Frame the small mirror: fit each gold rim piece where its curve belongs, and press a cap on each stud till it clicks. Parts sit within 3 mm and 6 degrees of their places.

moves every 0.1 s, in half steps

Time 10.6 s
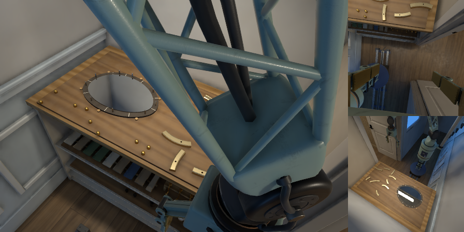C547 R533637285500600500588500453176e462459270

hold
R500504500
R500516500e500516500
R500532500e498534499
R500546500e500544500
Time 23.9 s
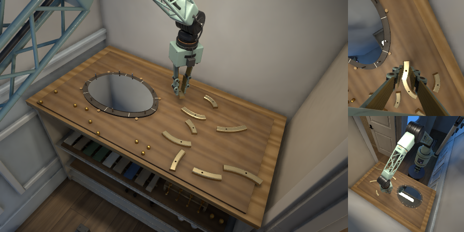C547 R525681466501600500589499546025e466530387

R402500554499462502500
R402500554500464503500
R402500554500462503500
R402498554500462503500
R403500555502462501500
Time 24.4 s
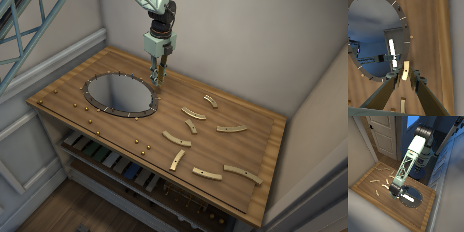C547 R498680481501600500567500575025e451529396

R403502555502462501500
R402500554500462503500
R402500554500462503500
R403500552502462501500
R404500554502464501500
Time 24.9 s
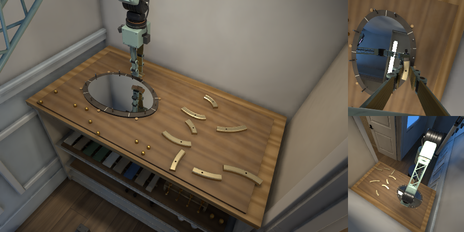C547 R474681494501600499539500592025e435531404

R406502552502464501500
R413506550500466503500
R429512540502472504500
R446518531503480503500
R468518517503488503500
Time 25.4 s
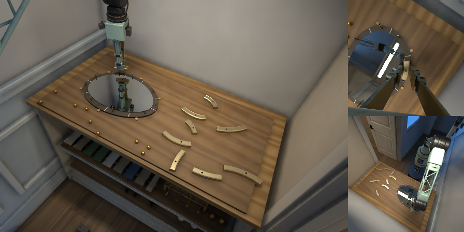C547 R450683508501600499507501600025e423536412

R485514509502494501500
R497508503502498501500
R500504500
hold
hold
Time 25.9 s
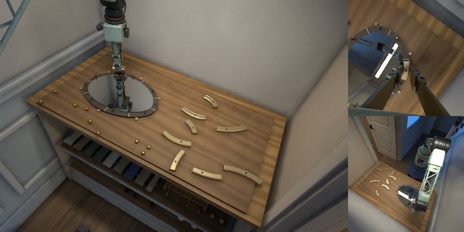C547 R448685509500600500504500600025e422537413

hold
R500504500
R497508500500498500500
R497512500
R500510500
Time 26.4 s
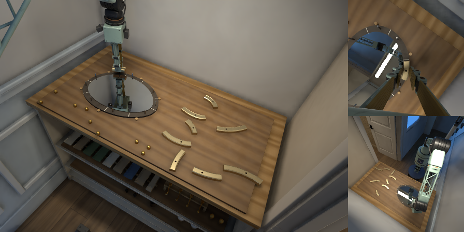C547 R447687509500600500504500600025e422537413

R500510500
R500510500
R500510500
R501510498
R500510500
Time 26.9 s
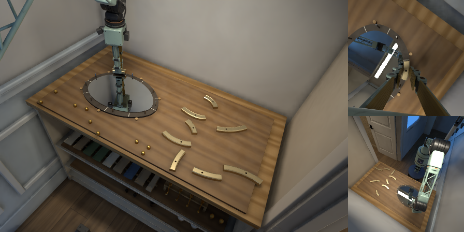C547 R447689509500600500504500600025e422539414

R500510500
R500510500
R500510500
R500510500
R500508500
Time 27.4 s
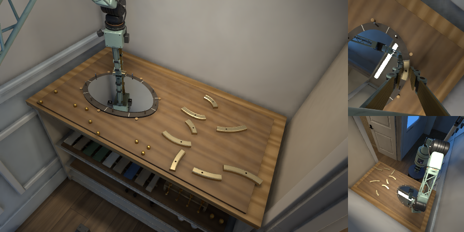C547 R447693509500600500504500600025e422541415

R500504500
R500502500
hold
hold
R500502500500500500510
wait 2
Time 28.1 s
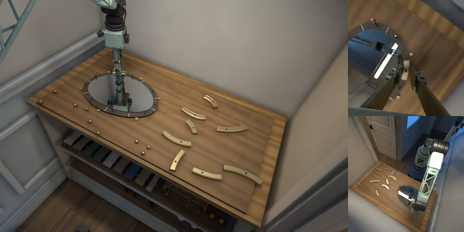C547 R447693509500600500504500600031e422541415

hold
hold
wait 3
R500488500500500500505
R504472498
R523456485500502500500
